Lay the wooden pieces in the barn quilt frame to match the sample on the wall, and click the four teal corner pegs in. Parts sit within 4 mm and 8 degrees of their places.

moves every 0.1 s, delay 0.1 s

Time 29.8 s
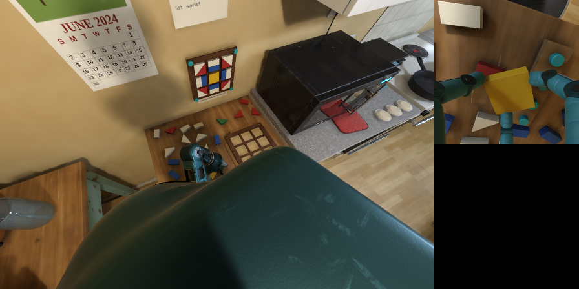C563 R501685305498600500400498491064t500459650i535520651m465520651e492648241 E454562

R553500538500519498500
R553501538500517499500i481488493m519487493
R554501538500514499500i481488493m519487493
R554501538500513499500i481487493m519487493
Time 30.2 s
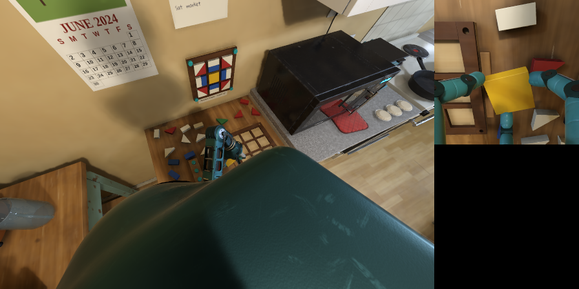C563 R523685320499600499401499516064t500459650i535520651m465520651e497644260 E454562

R553503538501511499500i481487494m519487494
R552504538501510499500i481487494m519487494
R548505535501509499500i481487494m519487494
R543505531501507499500i481487493m519487493
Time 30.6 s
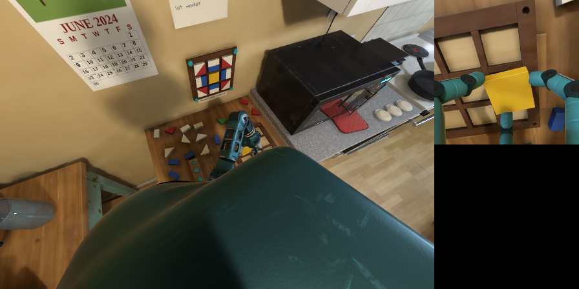C563 R545686335499600500405499531064t500459650i535520651m465520651e507635279 E454562

R533507524501505499500i481487493m519487493
R522507517501504499500i481487493m519487493
R511505509i481487493m519487493
Ri481487493m519487493
